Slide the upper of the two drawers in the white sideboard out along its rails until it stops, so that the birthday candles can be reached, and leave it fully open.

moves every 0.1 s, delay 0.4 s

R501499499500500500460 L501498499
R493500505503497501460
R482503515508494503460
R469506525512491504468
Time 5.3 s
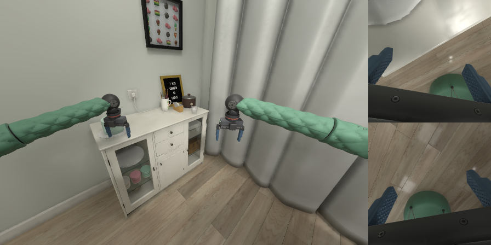C526 R560599401500600500600500492110e657560321 L399602415500600500600500492110e325564314

R461507532515489505500
R454507537516488505500e474511524
R454507538516488505500e471511525
R452506538516488505500e469513525
R452506537516488505500e470515523
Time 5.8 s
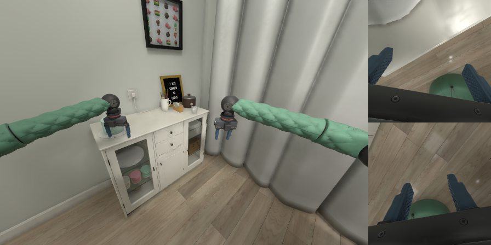C526 R553601407497600509600503500055e653562324 L399602415500600500600500492110e325564314

R451506537516488506500e469518522
R452507537516488506500e470520520 L501499499
R453507537516488506500e469519519
R454509537516488505500
R455510537516489505500
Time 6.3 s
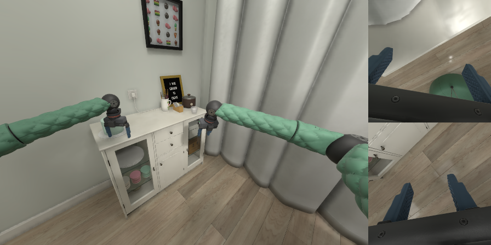C526 R526605428483592535596508525055e640567336 L399602415500600500600500492110e325564314

R453511538516488506500
R458512535516488506500e467524514
R464510531516488506500 L501498499
R472508525514490505500
R480506518511493504500
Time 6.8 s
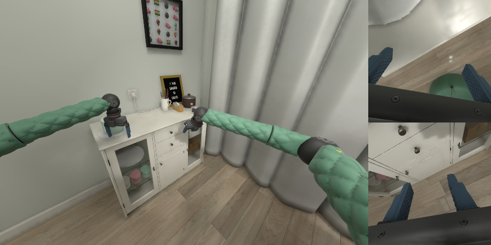C526 R502611448466578552588507547055e626576345 L399602415500600500600500492110e325564314

R487503510508495503500
hold
hold
hold
hold
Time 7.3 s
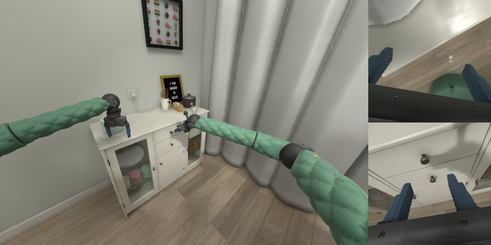C526 R486616461450562561578501563055e614586349 L399602415500600500600500492110e325564314

hold
R501497499
L501498499
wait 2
R491509508
R481519518
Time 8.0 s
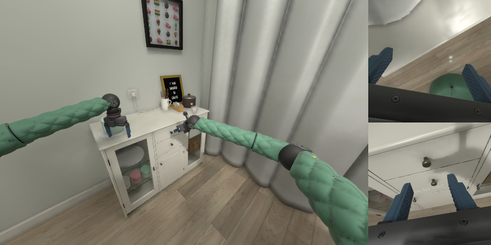C526 R486616462449560561577500564055e613587349 L399602415500600500600500492110e325564314

R473527524500499499500e457511514
R475525525500499499500e456509513
R478521521e459509511
R484516516
R489511512
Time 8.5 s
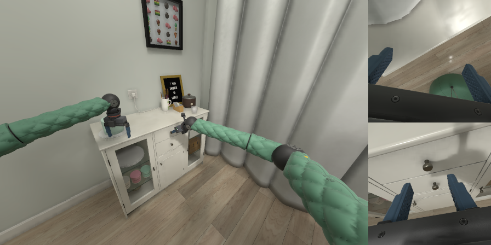C526 R481622467449560561577500564055e608589351 L399602415500600500600500492110e325564314

R493507508
R497503503 L501498499
R499500500
hold
hold
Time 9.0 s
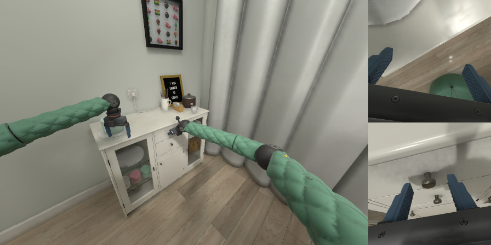C526 R472632476449561560576500565055e592592355 L400602415500600500600500492110e325564314

R501498499500500500460
R501498499500500500460
R501498499500500500460
R500498498500500500460
R500498498500500500475
hold
R502498497
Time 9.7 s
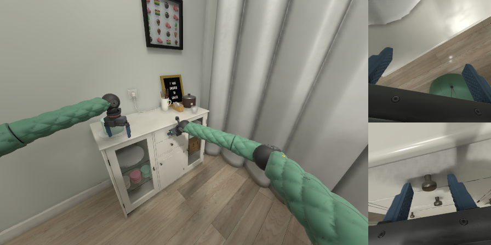C526 R471633477449561561576500565047e591592356 L400602415500600500600500492110e325564314

R508498491
R515498482
R524498471
R530498465e538505486
R532498462
